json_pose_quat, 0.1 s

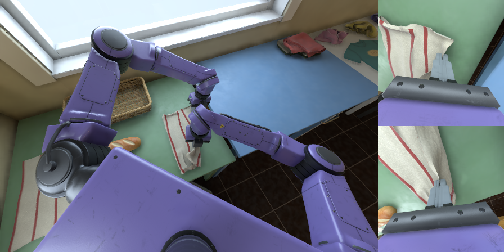R 323 101 835, -5 6 -100, 42 -90 -8, 2. L 486 182 816, -19 18 -97, 71 -66 -26, 2. Base. Head 26 62. Camera 108 28 1424, 42 20 -88, 43 -90 0
{"right": {"position": [0.323, 0.101, 0.835], "rotation": [0.036, -0.976, -0.216, 0.018], "gripper": 0.002}, "left": {"position": [0.486, 0.182, 0.816], "rotation": [0.119, -0.909, -0.395, 0.052], "gripper": 0.002}, "base": [0.000, 0.000, 0.000], "head": [0.449, 1.081]}

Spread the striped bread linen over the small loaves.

{"right": {"position": [0.332, 0.090, 0.838], "rotation": [0.047, -0.963, -0.262, 0.027], "gripper": 0.005}, "left": {"position": [0.487, 0.181, 0.816], "gripper": 0.005}}
